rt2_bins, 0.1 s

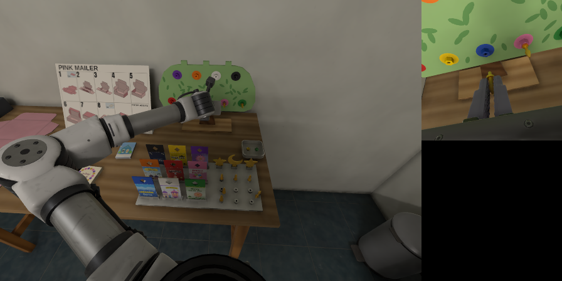R 866 37 925, 80 -2 -60, -3 -100 0, 8. Base. Camera 252 2 1342, 72 2 -69, 3 -100 0

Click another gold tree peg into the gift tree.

0 135 128 123 129 125 128 255 128 128 128
